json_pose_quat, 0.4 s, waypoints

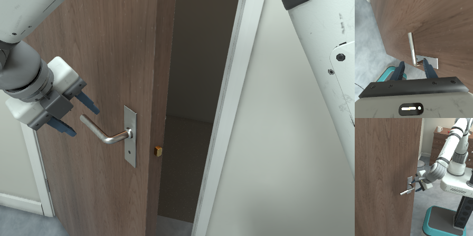R 326 479 1076, 54 -24 -81, 62 -53 58, 50. Camera -75 240 1381, 83 11 -54, 19 -98 9
{"arm": {"position": [0.326, 0.479, 1.076], "rotation": [0.241, 0.853, 0.419, 0.198], "gripper": 0.050}}

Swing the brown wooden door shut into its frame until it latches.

{"arm": {"position": [0.355, 0.507, 1.070], "rotation": [0.233, 0.830, 0.459, 0.216]}}
